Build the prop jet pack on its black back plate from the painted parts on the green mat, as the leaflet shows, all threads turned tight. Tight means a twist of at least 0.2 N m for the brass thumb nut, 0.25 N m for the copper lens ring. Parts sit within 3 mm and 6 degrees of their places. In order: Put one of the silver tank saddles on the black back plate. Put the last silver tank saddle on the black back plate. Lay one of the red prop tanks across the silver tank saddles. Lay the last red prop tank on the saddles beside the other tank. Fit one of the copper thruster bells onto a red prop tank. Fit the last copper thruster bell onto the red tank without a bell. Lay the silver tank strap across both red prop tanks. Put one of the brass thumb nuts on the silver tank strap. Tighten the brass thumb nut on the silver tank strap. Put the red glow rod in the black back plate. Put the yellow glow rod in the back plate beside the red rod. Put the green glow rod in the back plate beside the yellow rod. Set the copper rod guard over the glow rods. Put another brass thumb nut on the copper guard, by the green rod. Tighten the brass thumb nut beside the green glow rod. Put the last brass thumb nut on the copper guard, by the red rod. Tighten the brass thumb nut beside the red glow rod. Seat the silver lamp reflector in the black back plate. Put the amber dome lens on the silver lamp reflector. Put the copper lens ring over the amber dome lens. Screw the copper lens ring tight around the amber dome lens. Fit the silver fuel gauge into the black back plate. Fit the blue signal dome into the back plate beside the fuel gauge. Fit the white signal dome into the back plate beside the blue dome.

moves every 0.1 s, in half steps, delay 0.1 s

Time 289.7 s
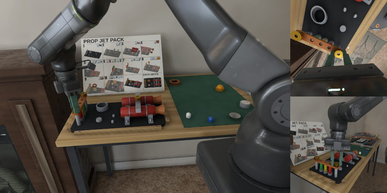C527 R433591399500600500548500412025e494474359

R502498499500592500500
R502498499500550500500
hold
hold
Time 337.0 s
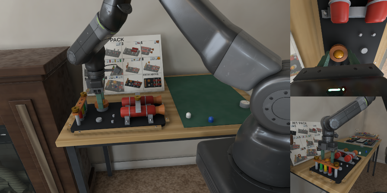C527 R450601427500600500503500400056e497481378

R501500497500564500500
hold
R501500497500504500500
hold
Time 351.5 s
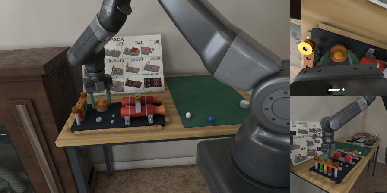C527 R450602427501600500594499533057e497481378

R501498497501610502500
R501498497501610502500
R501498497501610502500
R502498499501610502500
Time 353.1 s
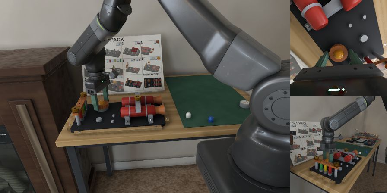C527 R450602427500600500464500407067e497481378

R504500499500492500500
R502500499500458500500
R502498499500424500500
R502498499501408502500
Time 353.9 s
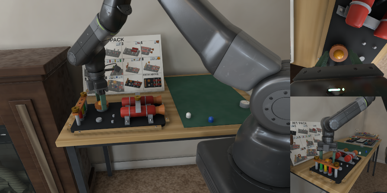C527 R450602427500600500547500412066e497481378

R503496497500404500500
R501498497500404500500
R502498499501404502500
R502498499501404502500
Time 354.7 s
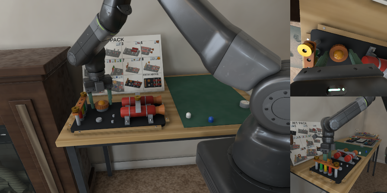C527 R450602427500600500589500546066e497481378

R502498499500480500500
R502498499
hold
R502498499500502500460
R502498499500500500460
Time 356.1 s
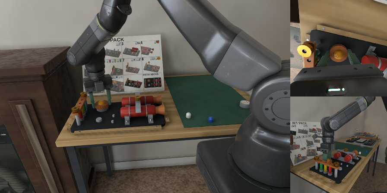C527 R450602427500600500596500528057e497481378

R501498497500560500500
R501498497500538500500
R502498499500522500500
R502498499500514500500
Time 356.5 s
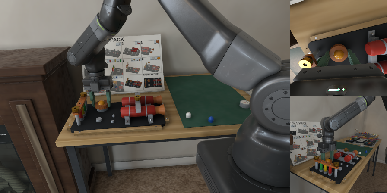C527 R450602427500600500599500489057e497481378

R502498499500510500500
R502498499500508500500
R502498499500508500500
R501498497500510500500
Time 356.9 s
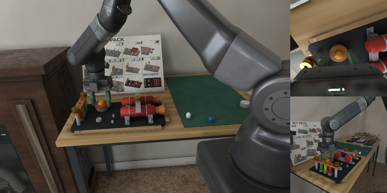C527 R450602427500600500598500481057e497481378

R501498497500516500500
R501498497500524500500
R502498499500528500500
R502498499500528500500
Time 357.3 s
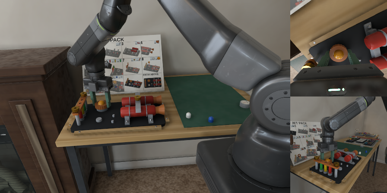C527 R450602427500600500594500467057e497481378

R502498499500528500500
R502498499500528500500
R502498499500526500500
R501498497500526500500
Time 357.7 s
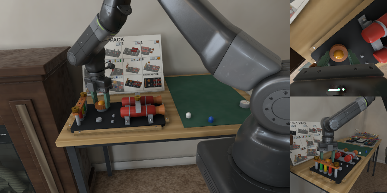C527 R450602427500600500585500448057e497481378

R501498497500520500500
R501498497500512500500
R502498499500510500500
R502498499500512500500
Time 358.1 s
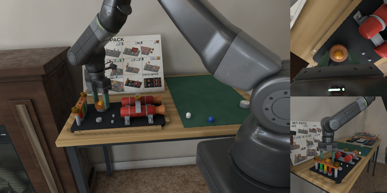C527 R450602427500600500579500439057e497481378

R502498499500500500500
hold
hold
hold
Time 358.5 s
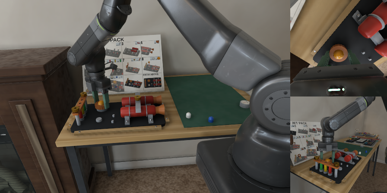C527 R450602427500600500577500437057e497481378

hold
R502498499500508500500
R502498499500516500500
R502498499500514500500
hold
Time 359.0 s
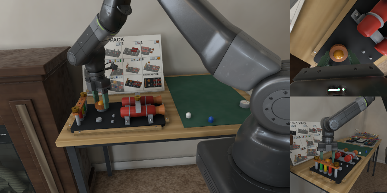C527 R450602427500600500574500433057e497481378

hold
R501498497500514500500
R501498497500522500500
R501498497501518502500
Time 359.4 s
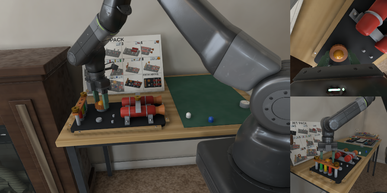C527 R450602427500600499570499429057e497481378

R502498499
hold
hold
R502498499502504499510
R502498499502504499508
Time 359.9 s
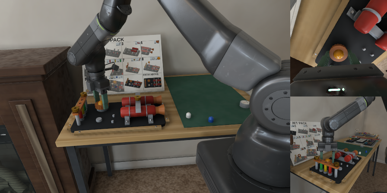C527 R450602427500600499567500426057e497481378

hold
hold
hold
hold
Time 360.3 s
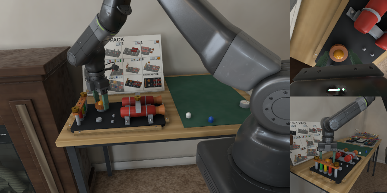C527 R450602427500600500566500425065e497481378

R506484498500498500500
R510462498499494503500
R529446497499492503500
R563444497500488500500
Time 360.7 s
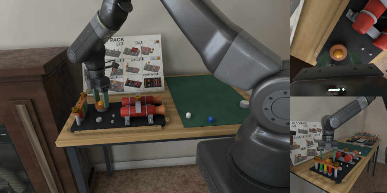C527 R450599427500600500567500426065e499479377

R587450498500480500500
R595458497500470500500
R595466497502466499500
R595470497502464499500
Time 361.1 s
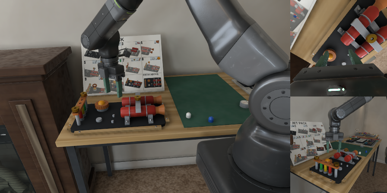C527 R467588427499600500578500437065e511467375

R598474498499464498500
R600480497499464498500
R600488497500464500500
R600494497500464500500
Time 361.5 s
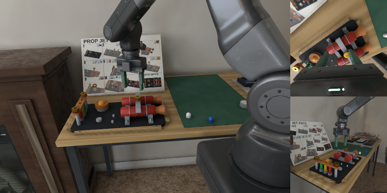C527 R485583427499600500591500458065e524458373

R600498497499464498500
R600500497502464499500
R602502497502464499500
R602506497499464498500
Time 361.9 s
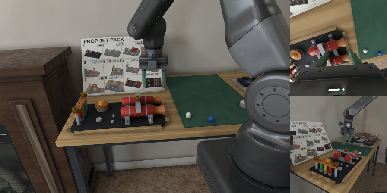C527 R510582427499600500599501488065e535453373

R598510498499464498500
R598514498502464499500
R600514497502462499500
R600514497500462500500
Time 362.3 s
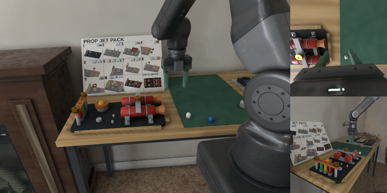C527 R532585427499600500599501515065e544451375

R598514498500464500500
R598516498501464497500
R597516496501464497500
R598514498502464499500
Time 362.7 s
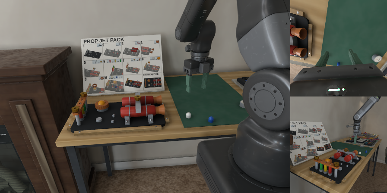C527 R554588427499600500591501542065e553451379

R598514498500464500500
R598516498499464498500
R598518498501464497500
R598518498501464497500
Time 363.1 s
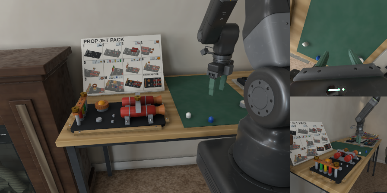C527 R573591427499600500578501563065e564452384

R597520496501468497500
R595522497500474500500
R579526499500484500500
R553530499
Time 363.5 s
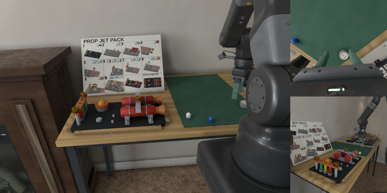C527 R597596427499600500558501581065e577456389

R527524498501498497500
hold
R501500497
hold
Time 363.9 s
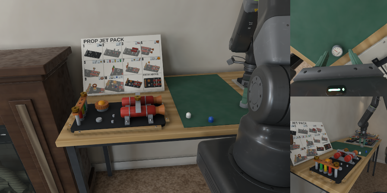C527 R605601427499600500555500583065e582459394

hold
hold
R497498499
R496500500
hold
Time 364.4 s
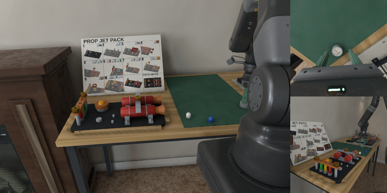C527 R605601427500600500555500583065e582459394

hold
R499498498
hold
R499500496
R499514492
R498526490500502500500
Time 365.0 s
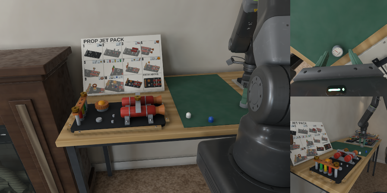C527 R604602427500600500555500583065e582459394

R499526492
R500522494
R499512496
hold
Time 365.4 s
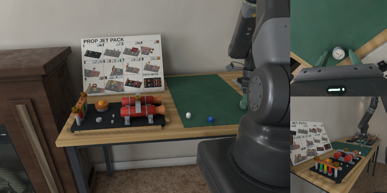C527 R604607426500600500556500583065e582463398

hold
hold
R499498498499500498460
R499498498499500498460
R499498498500500500460
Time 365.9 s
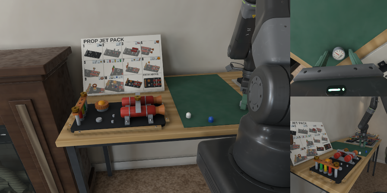C527 R604608426500600500556500583065e582463399

hold
R499500498500500500460
R499500498500500500490
R497488497500500500490
R490470497500500500490
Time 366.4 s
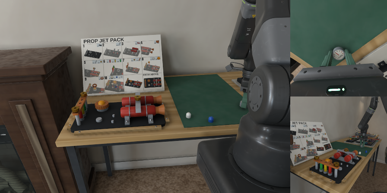C527 R604607426500600500556500583039e582463399

R471458496500502500500
R443452490500508500500
R420454488500516500500
R407460487501526502500
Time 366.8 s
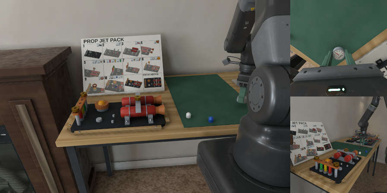C527 R598600425500600500558500581039e577457391

R402466487501532502500
R400470485500534500500
R400472485500534500500
R400472485501534502500
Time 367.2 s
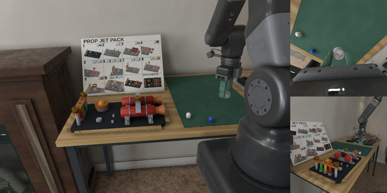C527 R577592422501600500575499566039e564451381

R400472485499536503500
R398474486499536503500
R398478486501536502500
R398480486501536502500
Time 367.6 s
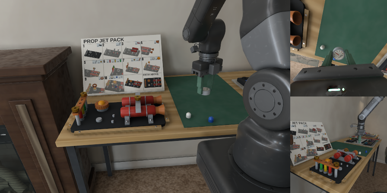C527 R554586419501600500590499544039e554448372

R398484486499536503500
R396488487499534503500
R396492487498534501500
R396494487500536500500
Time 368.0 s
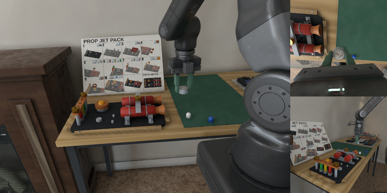C527 R532582415500600500598500518039e546447366

R396496487501536502500
R396500487501536502500
R396504487498536501500
R396508487499534503500
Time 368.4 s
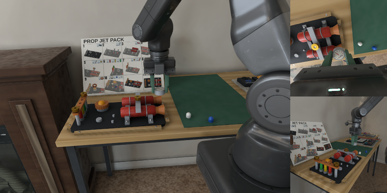C527 R509582412501600500600499491039e536449364

R399510488501534502500
R399510488501536502500
R398512486500536500500
R400514485498536501500
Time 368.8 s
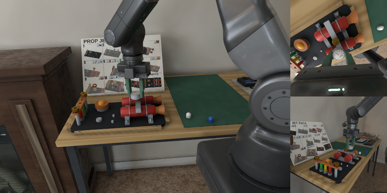C527 R486584409501600500594500465039e524454363

R402520487499534503500
R402526487501532502500
R409534488501528502500
R423546489501520502500
